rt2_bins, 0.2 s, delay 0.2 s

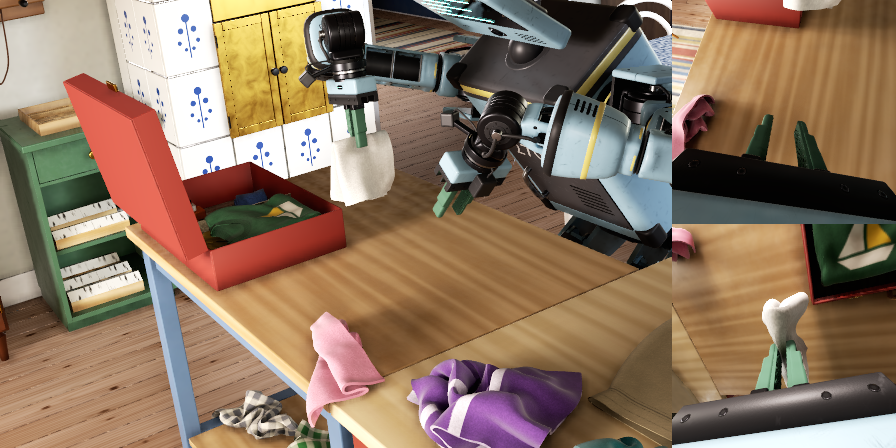R 500 -87 230, 6 16 -99, 1 -99 -16, 9. L 508 207 177, 14 -57 -81, -98 1 -17, 30. Base. Camera 1390 1459 791, -43 -82 -38, -86 51 -11

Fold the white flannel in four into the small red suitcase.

0 128 128 128 129 128 128 245 128 128 128 128 128 128 186 134 111 128
